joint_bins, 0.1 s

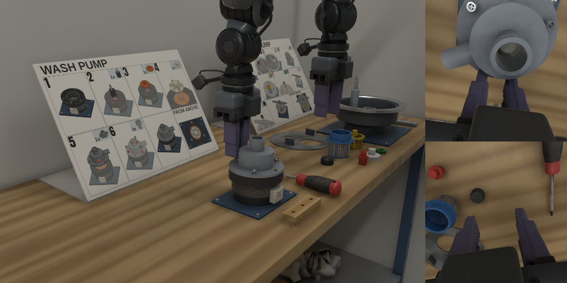R joints 106 41 -124 122 -64 -1 -7, 389 -204 150, 0 0 -100, 11 99 0, 46. L joints 101 6 -128 91 -53 10 -4, 472 37 98, 0 0 -100, -2 100 0, 22. Torso joints 586. Base. Camera -4 689 374, 61 -73 -31, -77 -64 0

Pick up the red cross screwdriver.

124 117 132 126 128 127 138 125 130 132 135 131 121 128 148 59 128 128 128 128
